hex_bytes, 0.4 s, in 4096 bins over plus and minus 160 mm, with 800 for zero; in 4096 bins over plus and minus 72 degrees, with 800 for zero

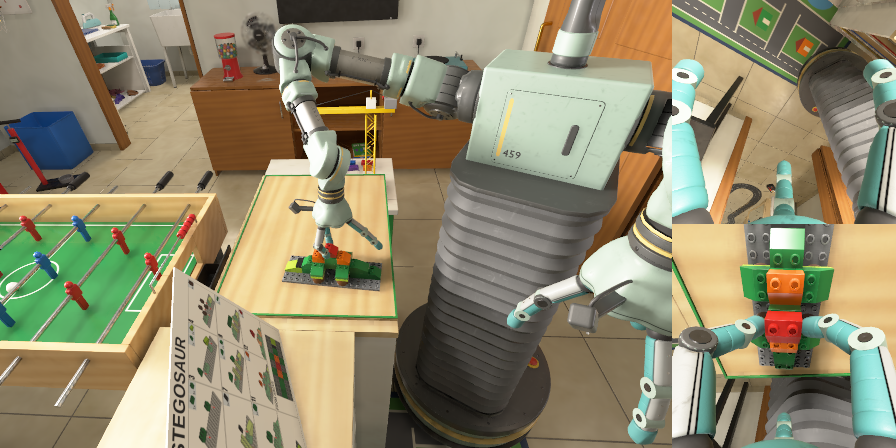R -34 607 666, -2 100 -4, 62 4 78, 94, tips 0 -27 147, 22 13 145, -98 57 126. L 271 368 221, 0 100 0, -84 0 54, 142, tips 0 82 147, 71 -41 147, -71 -41 147. Base. Camera 708, -3 62 78, 100 5 0

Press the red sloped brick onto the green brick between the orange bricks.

8008008008008008003E38007F17F77FD801802800800800800800800800800800000800800800800800800800800800800800800
